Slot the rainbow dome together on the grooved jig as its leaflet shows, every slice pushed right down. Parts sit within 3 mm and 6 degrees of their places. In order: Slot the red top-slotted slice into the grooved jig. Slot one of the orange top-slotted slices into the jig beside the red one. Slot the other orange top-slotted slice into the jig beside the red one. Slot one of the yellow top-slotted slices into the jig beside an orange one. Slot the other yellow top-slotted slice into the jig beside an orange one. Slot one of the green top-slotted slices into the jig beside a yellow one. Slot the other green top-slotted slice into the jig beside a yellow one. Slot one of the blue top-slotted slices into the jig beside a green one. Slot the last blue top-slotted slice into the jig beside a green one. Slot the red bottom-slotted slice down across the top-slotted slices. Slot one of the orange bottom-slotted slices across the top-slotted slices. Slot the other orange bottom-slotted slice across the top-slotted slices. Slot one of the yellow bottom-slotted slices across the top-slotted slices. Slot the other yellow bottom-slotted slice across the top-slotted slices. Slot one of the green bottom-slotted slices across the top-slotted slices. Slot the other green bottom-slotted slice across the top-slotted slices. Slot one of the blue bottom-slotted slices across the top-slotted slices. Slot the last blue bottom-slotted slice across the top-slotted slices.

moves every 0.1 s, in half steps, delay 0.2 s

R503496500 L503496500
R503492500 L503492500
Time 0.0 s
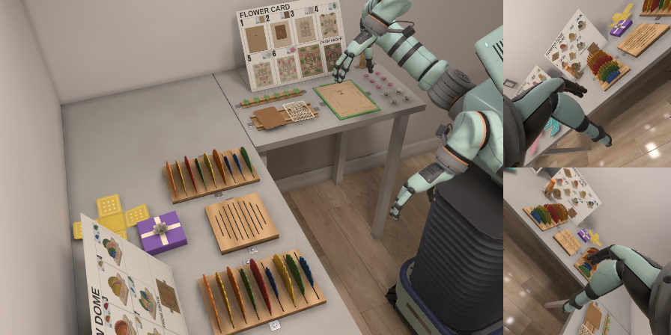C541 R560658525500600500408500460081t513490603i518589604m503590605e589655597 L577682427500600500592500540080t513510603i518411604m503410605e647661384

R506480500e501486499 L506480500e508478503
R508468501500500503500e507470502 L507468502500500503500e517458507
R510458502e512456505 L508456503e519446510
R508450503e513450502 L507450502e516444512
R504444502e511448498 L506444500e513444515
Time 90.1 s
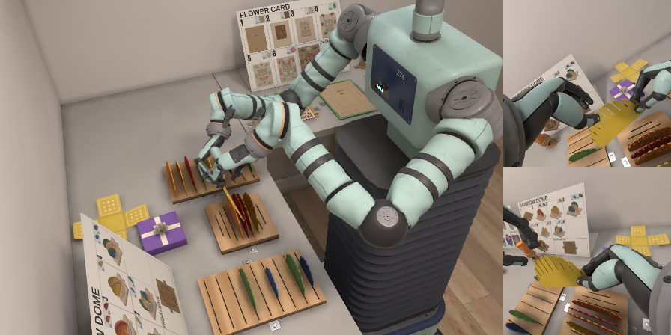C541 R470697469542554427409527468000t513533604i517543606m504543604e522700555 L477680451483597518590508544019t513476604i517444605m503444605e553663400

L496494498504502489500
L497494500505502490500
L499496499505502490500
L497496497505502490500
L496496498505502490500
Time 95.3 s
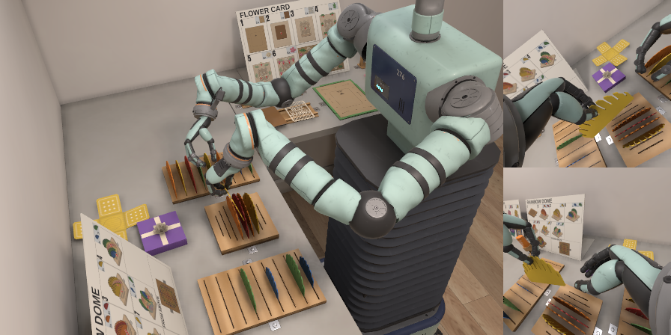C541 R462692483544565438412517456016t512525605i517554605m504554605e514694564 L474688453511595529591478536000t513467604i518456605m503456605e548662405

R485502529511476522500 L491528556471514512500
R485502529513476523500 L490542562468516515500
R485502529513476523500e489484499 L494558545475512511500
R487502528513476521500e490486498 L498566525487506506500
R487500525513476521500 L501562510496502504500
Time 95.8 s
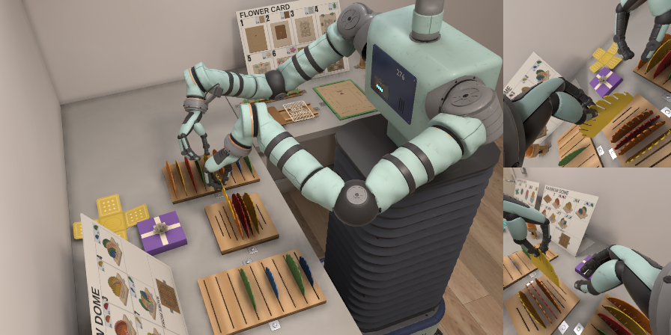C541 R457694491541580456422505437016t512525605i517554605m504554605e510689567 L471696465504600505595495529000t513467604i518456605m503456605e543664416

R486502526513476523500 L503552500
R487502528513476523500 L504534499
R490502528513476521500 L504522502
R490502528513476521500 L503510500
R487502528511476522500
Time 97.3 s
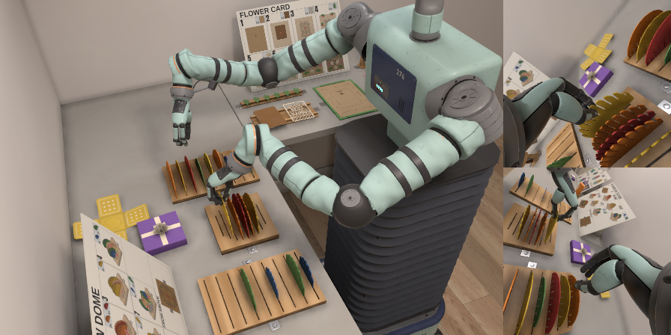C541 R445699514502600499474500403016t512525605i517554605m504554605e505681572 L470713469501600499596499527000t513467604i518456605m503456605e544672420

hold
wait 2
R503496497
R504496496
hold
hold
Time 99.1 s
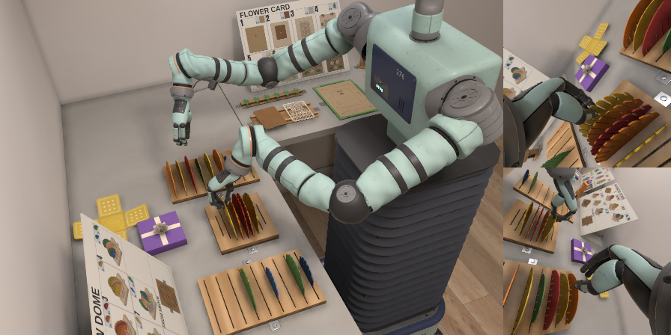C541 R444699514500600501476501403016t512525605i517554605m504554605e505681572 L471718469509599495596493529000t513467604i518456605m503456605e543673424

L503502500
L503504497
L503504497
L503504500
L504504502503500497500
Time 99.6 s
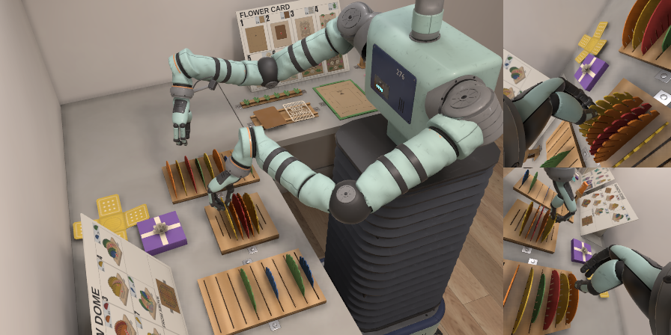C541 R444699514500600501476501403016t512525605i517554605m504554605e505681572 L471719469509599494596493528000t513467604i518456605m503456605e543673424

L505502503505500493500
L507502502507500486500
L507504499510498481500
L504506496510498484500
L504504496508500491500
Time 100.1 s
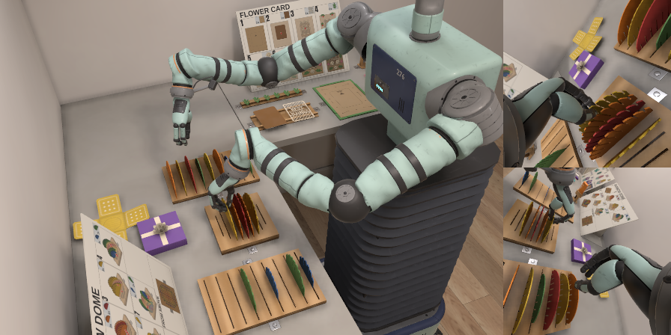C541 R444699514500600501476501403016t512525605i517554605m504554605e505681572 L473721469517599499595484528000t513467604i518456605m503457605e543673425

L506502498506500495500
hold
hold
L501500499t500492497m501502499
hold
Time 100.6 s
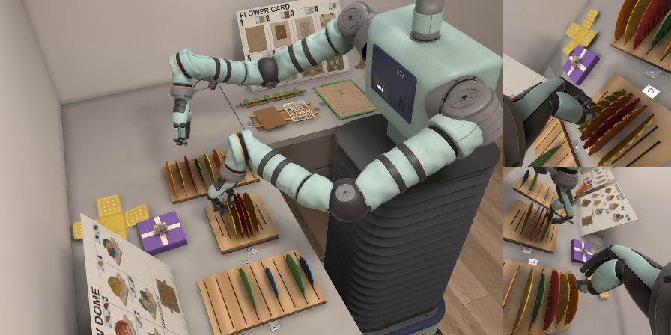C541 R445698514500600501476501403016t512525605i517554605m504554605e505681572 L473722469524597504593476528000t513468604i518457605m503457604e542673425

Lt500493498i499504499
Lt500497499i500502500m500501500
L504498499t500501500i500499500m499500500
L503496497m500499500
Lt500501500i500498500m500498500
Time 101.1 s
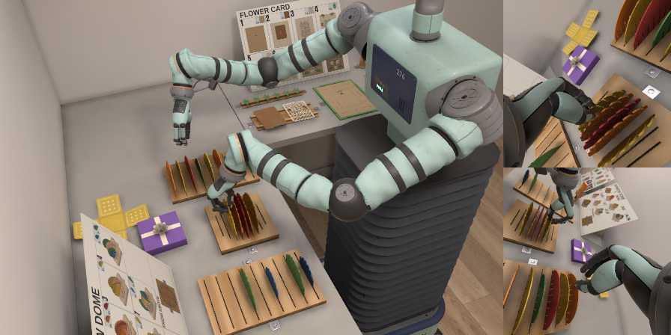C541 R444699514500600501476501403016t512525605i517554605m504554605e505681572 L473722469524597504593476528000t513469604i518457605m504457604e542673425

L500490497t500502500i500497500m500497500
L499482499t500504500i500496500m499495500
L497470497t500503500i500495500m500494500
L499460496i500495500m500495501e490476495
L514456480500500503500
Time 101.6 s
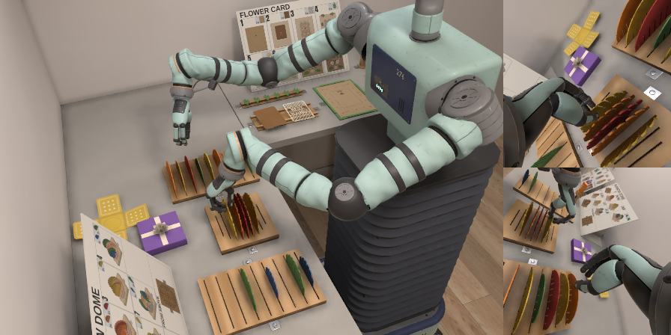C541 R444699514500600501476501403016t512525605i517554605m504554605e505681572 L472719469524597504593476528007t513472604i518453605m503453604e542672425

L535456458498498507500
L561470436496498511500m500499500
L582486417496498514500
L592496408498498515500
L595498408496498517500
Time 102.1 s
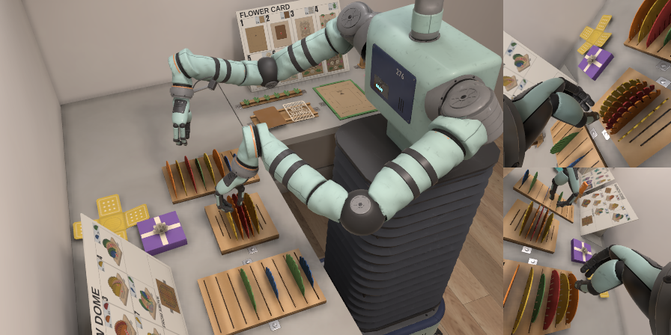C541 R444699514500600501476501403016t512525605i517554605m504554605e505681572 L481710458516599503594484529012t513473604i518449605m503449605e547669413

L595500408495498515500
L592500411495496515500
L585510417495496515500
L574526427496498514500
L551544449
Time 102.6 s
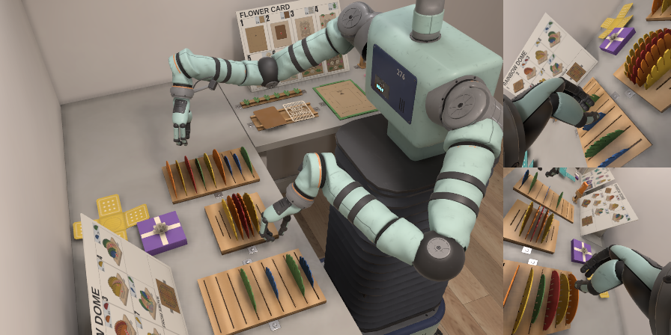C541 R445698514500600501476501403016t512525605i517554605m504554605e505681572 L506710433499600499595501532012t513473604i518449605m503448605e576671387

L527556476500500503500
L509550492
L503536500
R501498501 L501518501
L503504503499500501500
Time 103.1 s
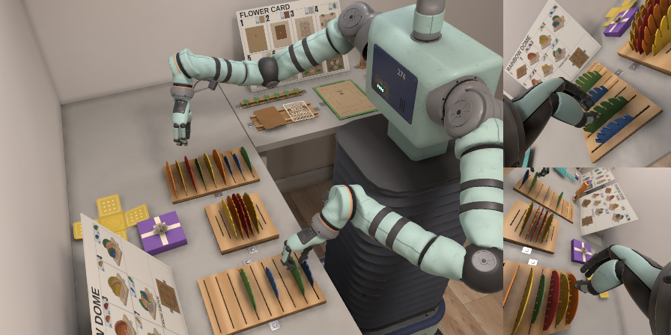C541 R445698514500600501476501403016t512525605i517554605m504554605e505681572 L515723424494600498594507532012t513473604i518449605m503448605e595673381

hold
L503496500
Lt500499500m500501500
Lt500495500i500504500m500505500
hold
Lt499496500i500504500m500505500
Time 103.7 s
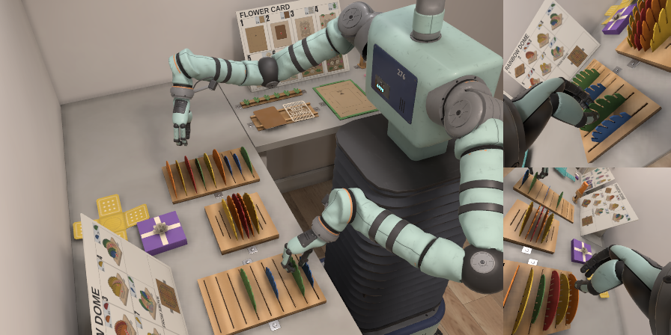C541 R445699514500600501476501403016t512525605i517554605m504554605e505681572 L515725424493600497594507532012t513473604i518449605m503448605e596675382

Lt499496500i500504500m500505500
Lt500496500i500504500m500505500
Lt500496500i500504500
L501486501t500498499i500501500m500501499
L501472501t501494497i500502498m501502498
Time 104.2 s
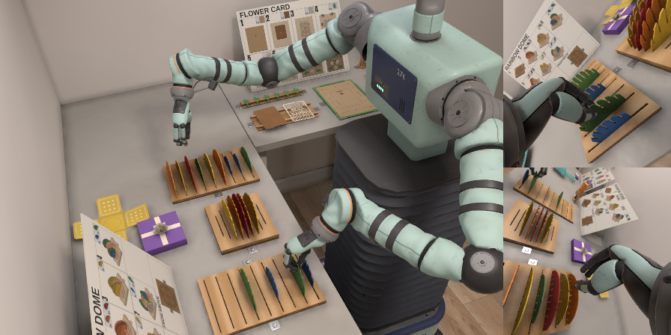C541 R445699514500600501476501403016t512525605i517554605m504554605e505681572 L515725424493600497594507532000t513468605i518454605m503455606e596675382

L501448501t501491497i499504498m501503498
L501422501t501492497e484456485
L496402514m500503499e468452488
L489394533e448460498
L477418565500500503500e417488520
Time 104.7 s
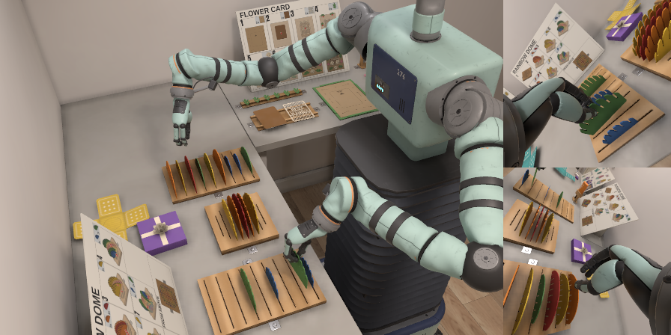C541 R445699514500600501476501403016t512525605i517554605m504554605e505681572 L515714424493600497594507532000t513466604i517455605m504456605e594669380

L465458600497500505500
L459482616497500505500
L457490621498500507500
L461496622498500507500
L463498621498500507500
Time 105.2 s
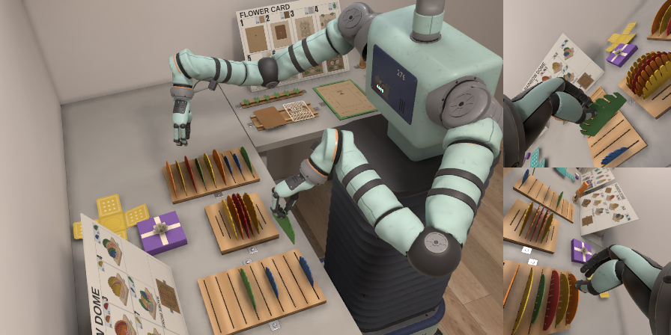C541 R444699514500600501476501403016t512525605i517554605m504554605e505681572 L507697444490599496594511532000t513466604i517455605m504456605e570668389

L467518604498500507500
L474546582500500506500
L486562550e490524540
L496566517e505518512
L503554500e511514498
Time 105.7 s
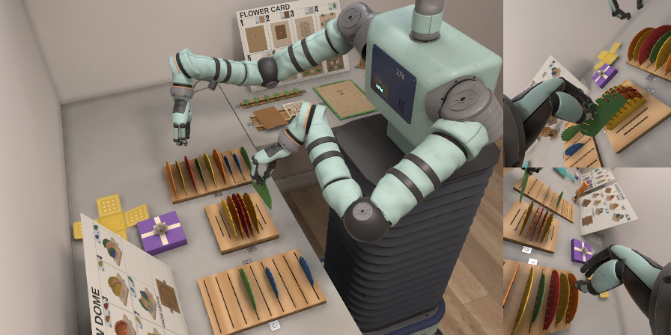C541 R444699514500600501476501403016t512525605i517554605m504554605e505681572 L496702474485599494593516532000t513466604i517455605m504456605e549676415

L504538496
L503518497t500494498
hold
L501500499
hold
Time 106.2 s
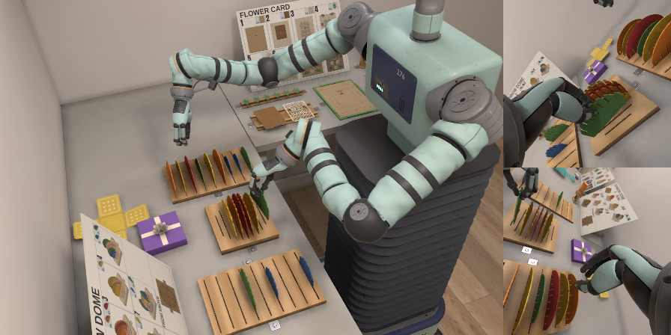C541 R445699514500600501476501403016t512525605i517554605m504554605e505681572 L495715477484599494593517532000t513466604i517455605m504456605e550679416

hold
L504498499499502501500
L503502500497504505500
L501506499494508508500
L500508497491512508500
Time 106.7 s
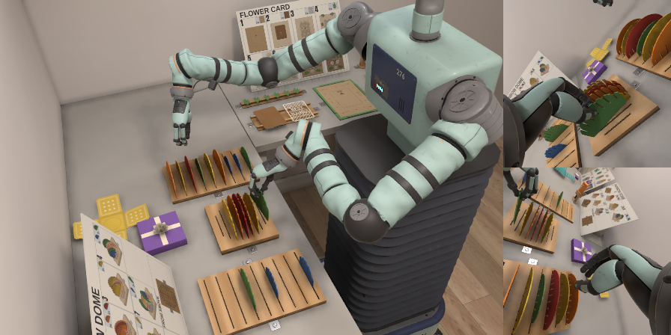C541 R444699514500600501476501403016t512525605i517554605m504554605e505681572 L495715477484599494593517531000t513466604i517455605m504456605e551679416

L501508499491512508500
L501508499494510508500
L501510499494506505500
L503510500497504503500
L501506501
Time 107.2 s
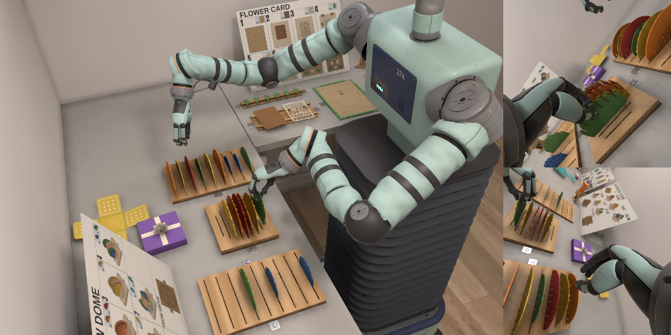C541 R444699514500600501476501403016t512525605i517554605m504554605e505681572 L495718476476596489594526521000t513466604i517455605m504456605e551678415

L501502499
hold
hold
hold
L503498500
L503502500499498501500t499494498
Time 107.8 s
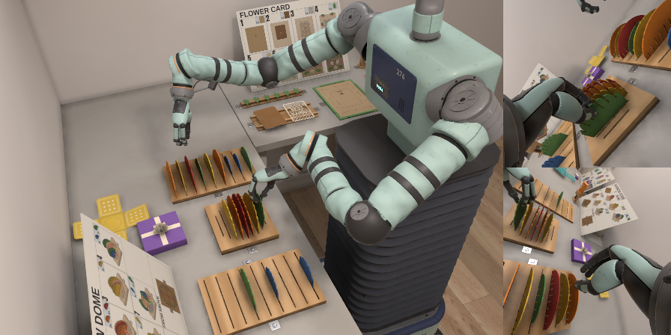C541 R444699514500600501476501403016t512525605i517554605m504554605e505681572 L494721476474596488594527519000t513466604i517455605m504456605e551679415

L503504500
L500504500
L497504500
L497504500500500503500
L497506500501500507500e497496500
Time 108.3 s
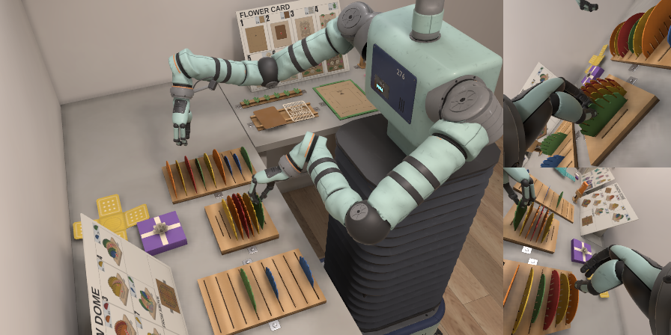C541 R444699514500600501476501403016t512525605i517554605m504554605e505681572 L494722476474596487594528520000t512466604i517455605m504456605e551680415

L497508497502500511500
L499508496502502511500
L500506494502502509500
L503506495
hold
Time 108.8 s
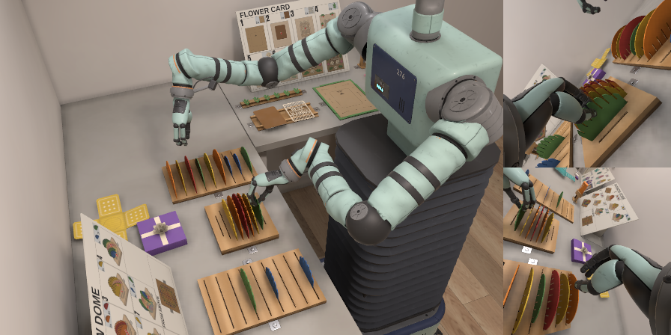C541 R444699514500600501476501403016t512525605i517554605m504554605e505681572 L493724476466593488592535519000t512466604i517455605m504456605e552680415

L501498499
L500496497
hold
hold
hold
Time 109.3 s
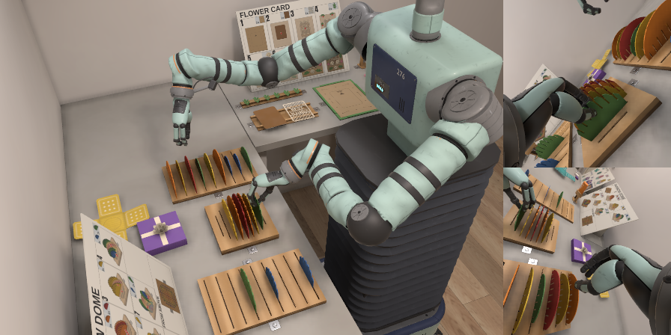C541 R444699514500600501476501403016t512525605i517554605m504554605e505681572 L493724476466593489591536519000t512466604i517455605m504456605e552680415

hold
L502496496499500499500t500495498
Lt500498499i500502499m500501499
L503496497t500501500i500499500m500499500
L503494497t500501500
L504488499t500502500i500498500m500498500
L506480500t500502500i500497500m500497500
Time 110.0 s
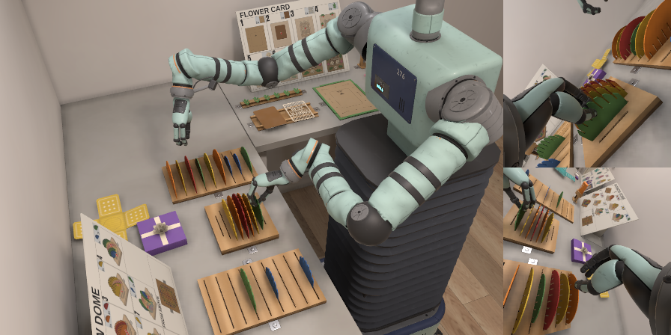C541 R444699514500600501476501403016t512525605i517554605m504554605e505681572 L493724476466593488592535519000t512467604i517454605m504456605e552680415

L507472502t500504500i500495500m500494500
L507466502501498499500t500504500m500493500
L507476502503494492500m500495500
L506488500507488486500t500502500e497502508
L504492499508488488500
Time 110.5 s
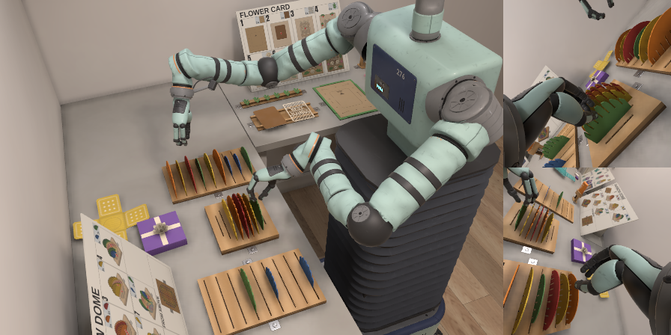C541 R444699514500600501476501403016t512525605i517554605m504554605e505681572 L494718476467594489592535520009t512471604i517449605m504450605e552680414

L504494499506490489500
L504498499505492490500
L503496500503494495500
L503496500503496497500
hold
